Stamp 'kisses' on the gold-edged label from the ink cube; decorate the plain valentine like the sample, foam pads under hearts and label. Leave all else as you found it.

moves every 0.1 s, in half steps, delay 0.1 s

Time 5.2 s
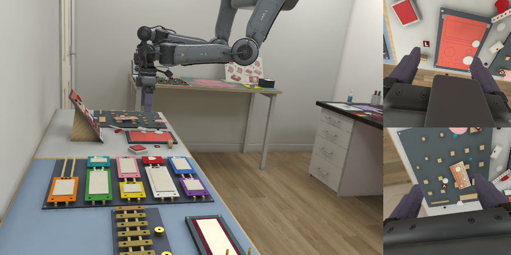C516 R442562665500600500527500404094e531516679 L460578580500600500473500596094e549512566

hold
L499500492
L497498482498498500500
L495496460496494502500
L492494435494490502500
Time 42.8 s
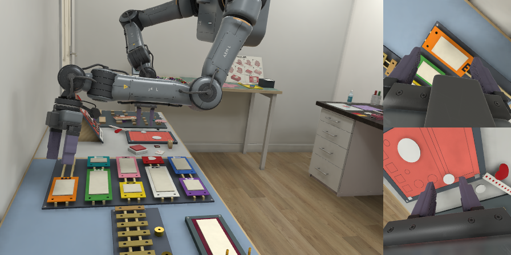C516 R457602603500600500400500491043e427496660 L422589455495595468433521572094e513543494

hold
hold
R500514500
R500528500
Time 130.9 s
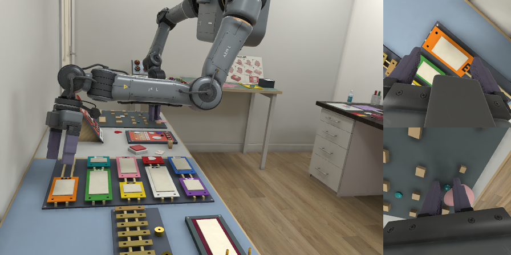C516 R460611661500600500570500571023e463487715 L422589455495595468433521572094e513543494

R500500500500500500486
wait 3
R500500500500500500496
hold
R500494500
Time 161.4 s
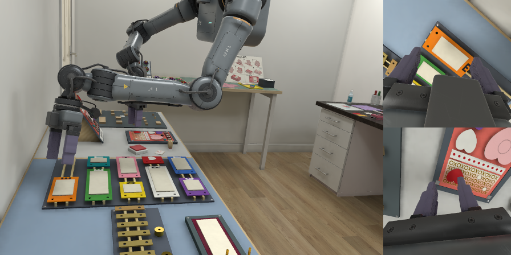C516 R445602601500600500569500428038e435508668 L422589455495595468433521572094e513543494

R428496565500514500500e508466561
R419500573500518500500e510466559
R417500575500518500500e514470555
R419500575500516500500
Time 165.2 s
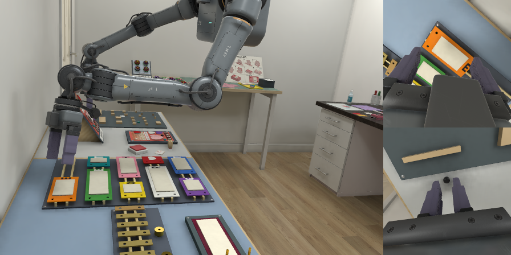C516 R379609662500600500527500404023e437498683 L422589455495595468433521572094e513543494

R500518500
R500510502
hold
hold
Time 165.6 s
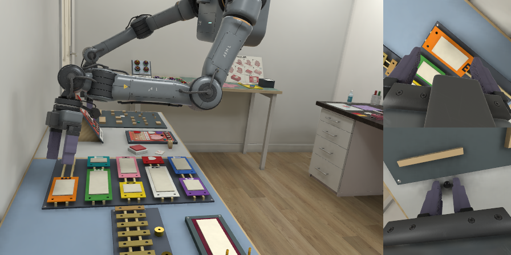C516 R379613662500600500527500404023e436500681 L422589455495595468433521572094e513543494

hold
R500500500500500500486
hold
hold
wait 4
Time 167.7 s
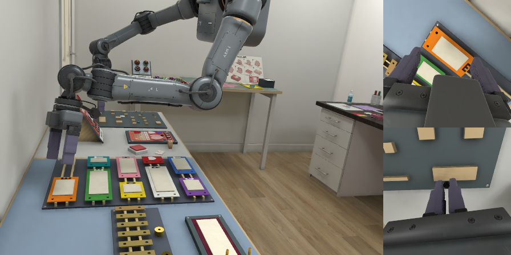C516 R401601636500600500543501410012e439495689 L422589455495595468433521572094e513543494

R576500415498486498500e486512469
R574500415498484498500
R574500415500484500500
R576502413500484500500
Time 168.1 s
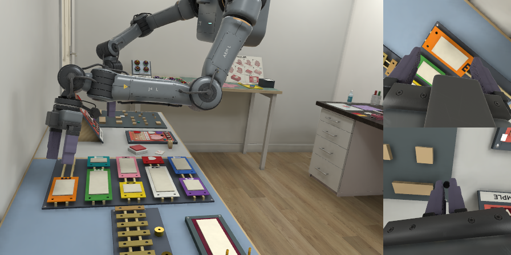C516 R418601617500600500553500415012e436498682 L422589455495595468433521572094e513543494

R576500413500484500500
R574500415500486500500e485522429
R574500415500486500500e485522421
R574500415500484500500e486516411
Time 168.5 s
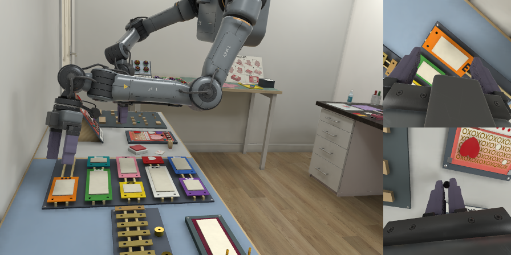C516 R435601598500600500562500422012e433504668 L422589455495595468433521572094e513543494

R571504422500486498500e486506409
R559508432500488500500e495508420
R543516449500490500500e506518440
R530528468e511520461
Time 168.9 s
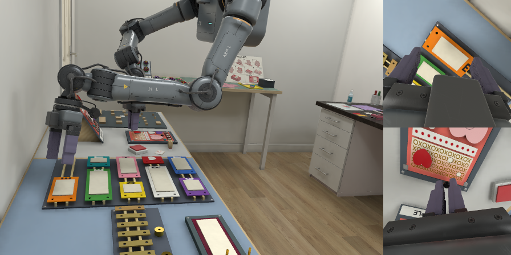C516 R449602581500600500570500429012e431507649 L422589455495595468433521572094e513543494

R515532483500498500500
R504526494
R500520500
R500514500
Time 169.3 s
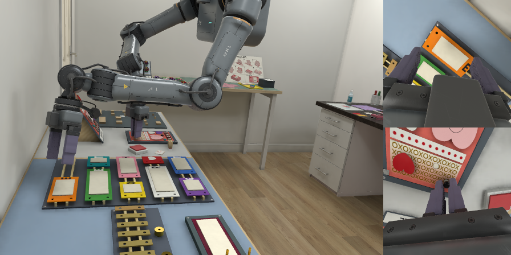C516 R452608578500600500571500430012e433511643 L422589455495595468433521572094e513543494

hold
R500502500
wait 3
R500500500500500500510
hold
hold
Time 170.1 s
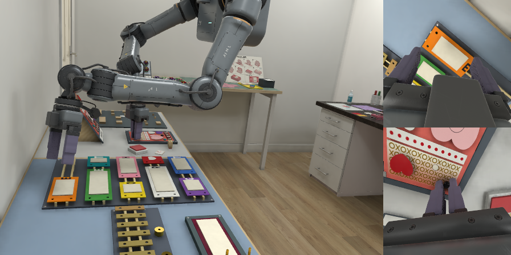C516 R452610578500600500571500430012e433512643 L422589455495595468433521572094e513543494

hold
hold
hold
R500494500
R500484500
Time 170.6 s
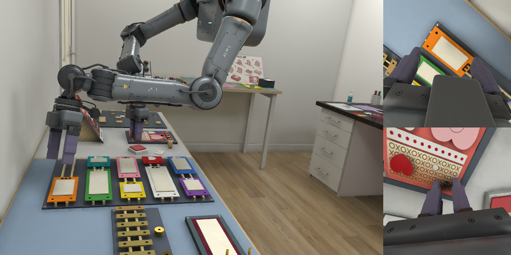C516 R452610578500600500571500430022e433512643 L422589455495595468433521572094e513543494

R500474506
R497464518500504500500
R493466540500510500500
R492476566500514500500
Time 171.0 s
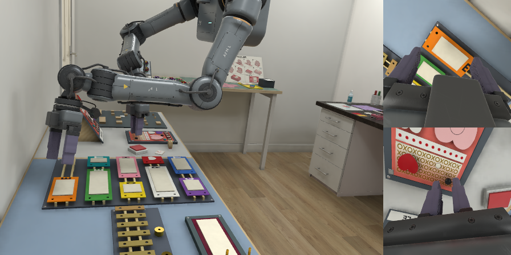C516 R452605579500600500571500430022e432510646 L422589455495595468433521572094e513543494

R492488590500520500500
R489496610500524500500e511478611
R486500619500528500500e522472622
R486500623500528498500e536470625
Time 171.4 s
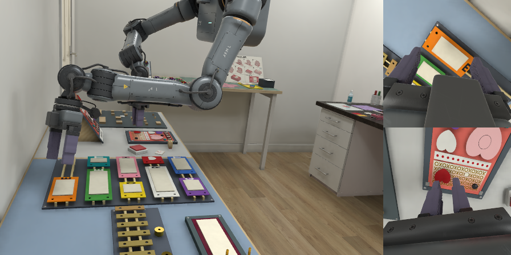C516 R450601599500600500559500420022e433506665 L423589455495595468433521572094e513543494

R488502623500528498500e546466623
R488502623500528500500
R487502613500526500500
R488506597500522500500
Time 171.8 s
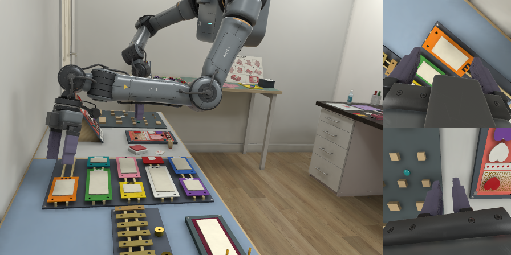C516 R447601626500600500541500409022e443498693 L422589455495595468433521572094e513543494

R491510572500516500500
R495510546500510500500
R496506524500506500500
hold
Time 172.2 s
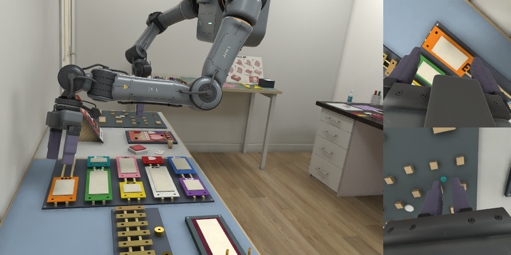C516 R445603643500600500528500404022e453493706 L423589455495595468433521572094e513543494

hold
R500502500
hold
R500508500
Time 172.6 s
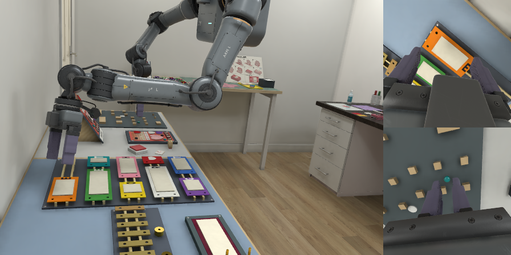C516 R445603644500600500527500404022e453493706 L422589455495595468433521572094e513543494

R498520500
R500528500
R500532500
R500528500e493508490
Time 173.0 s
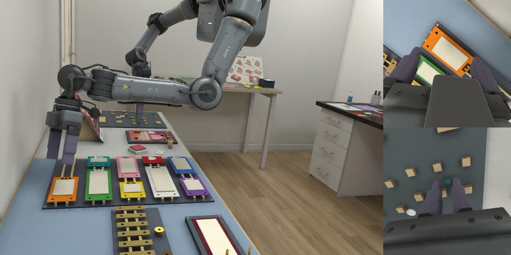C516 R445607644500600500527500404022e453495705 L422589455495595468433521572094e513543494

R500518500
R500508498
hold
R500500500
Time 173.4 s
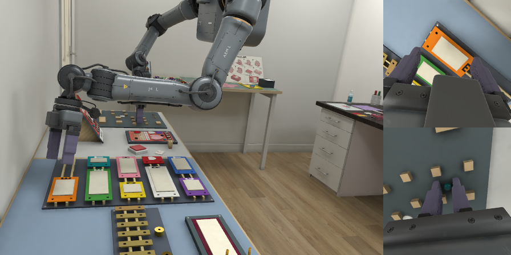C516 R445611644500600500527500404022e452496704 L422589455495595468433521572094e513543494

hold
hold
R500500500500500500487
hold
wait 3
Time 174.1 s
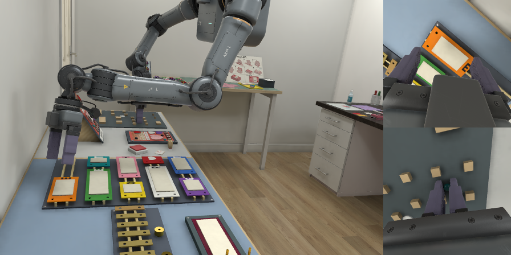C516 R445611644500600500527500404012e452496704 L422589455495595468433521572094e513543494

hold
R500494500500500500497
R500484500500500500497
R500474494500498500497
R503464484500496500497
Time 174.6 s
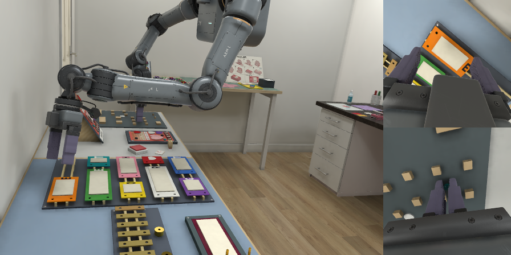C516 R445609644500600500527500404011e452495704 L422589455495595468433521572094e513543494

R506464466500492500497
R512468445500486500500
R517478421500480500500
R520490405500476500500e447532418
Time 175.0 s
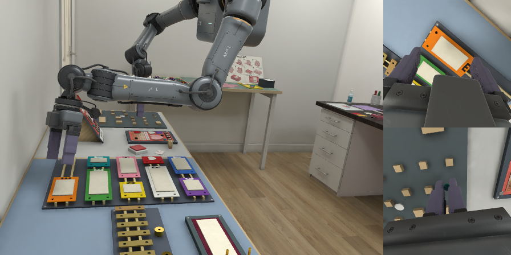C516 R446602637500600500534500406011e449495701 L422589455495595468433521572094e513543494

R523498395500472500500e442534402
R521500393502472500500
R523500393500472500500
R523500393500472500500
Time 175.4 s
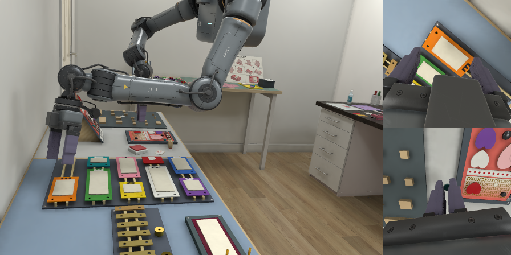C516 R451601611500600500554500416011e437503681 L422589455495595468433521572094e513543494

R520504403500474500500
R518510415500478500500e486516407
R514518439500484500500
R509528460500490500500
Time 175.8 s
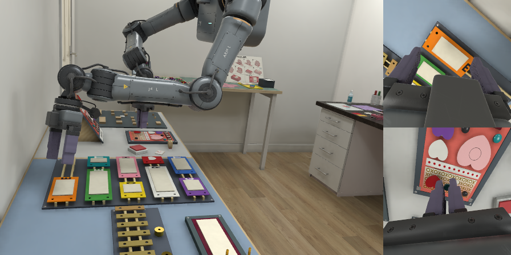C516 R456602591500600500569500428011e432508658 L422589455495595468433521572094e513543494

R505532480500494500500
R501528492
R500520500
R500512500
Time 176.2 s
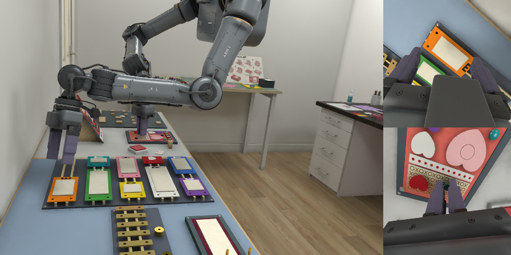C516 R457609587500600500572500430011e433512651 L422589455495595468433521572094e513543494

R500508500
hold
hold
R500500500500500500521
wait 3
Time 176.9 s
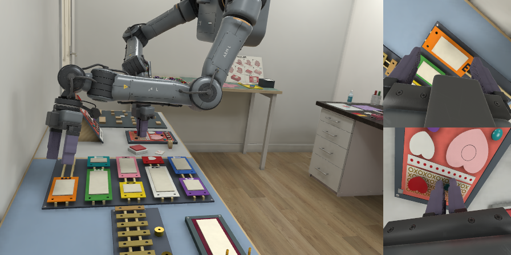C516 R457610587500600500572500430011e434513651 L422589455495595468433521572094e513543494

hold
hold
hold
hold
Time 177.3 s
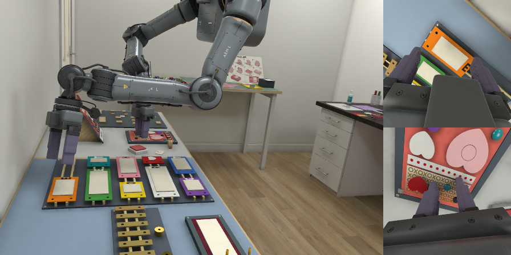C516 R457610587500600500572500430032e434513651 L422589455495595468433521572094e513543494

R500498500
R500490500
R500478502
R495468512500498500500
R488464523500496500500
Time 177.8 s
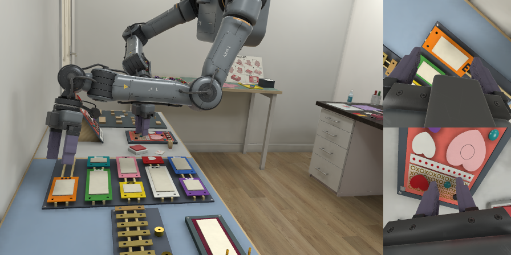C516 R457607587500600500572500430032e433512652 L423589455495595468433521572094e513543494

R479472545500494500500
R470482564500492500500
R461490584500490500500e502462586
R454496597500488500500
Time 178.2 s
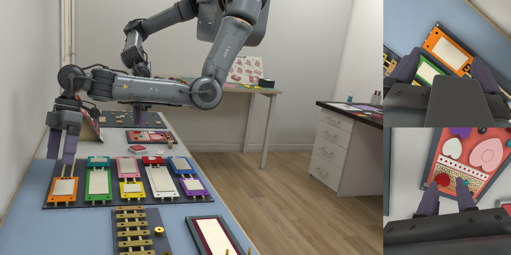C516 R451601599500600500575500434032e432507662 L423589455495595468433521572094e513543494

R451500601500488500500
R453502603500486500500
R453500603500486500500
R451500603500488500500e537458579
